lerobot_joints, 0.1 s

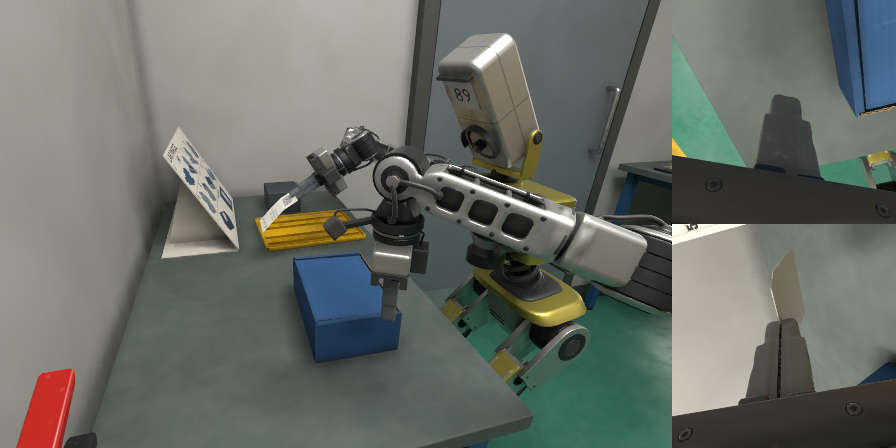R joints 110 54 -87 130 -124 82 -12, 485 -173 972, 85 2 -53, -53 1 -85, 0. L joints 121 53 -100 93 109 -104 10, 441 278 936, 0 0 -100, -52 -85 0, 0. Torso joints 218. Base. Camera 661 690 1269, -29 -87 -39, -95 30 3
{"right_j1.pos": 110.5, "right_j2.pos": 54.0, "right_j3.pos": -86.9, "right_j4.pos": 129.6, "right_j5.pos": -124.0, "right_j6.pos": 82.0, "right_j7.pos": -12.2, "right_grip.pos": 0, "left_j1.pos": 120.8, "left_j2.pos": 52.7, "left_j3.pos": -99.5, "left_j4.pos": 93.3, "left_j5.pos": 109.5, "left_j6.pos": -104.1, "left_j7.pos": 9.8, "left_grip.pos": 0, "t1.pos": 218.0, "forward.pos": 0.0, "left.pos": 0.0, "turn_left.pos": 0.0}

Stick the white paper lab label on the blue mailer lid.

{"right_j1.pos": 110.9, "right_j2.pos": 41.4, "right_j3.pos": -87.0, "right_j4.pos": 127.6, "right_j5.pos": -124.9, "right_j6.pos": 88.3, "right_j7.pos": -3.5, "right_grip.pos": 0, "left_j1.pos": 120.7, "left_j2.pos": 52.7, "left_j3.pos": -99.5, "left_j4.pos": 93.4, "left_j5.pos": 109.5, "left_j6.pos": -104.0, "left_j7.pos": 9.8, "left_grip.pos": 0, "t1.pos": 218.6, "forward.pos": -0.1, "left.pos": 0.0, "turn_left.pos": 0.0}
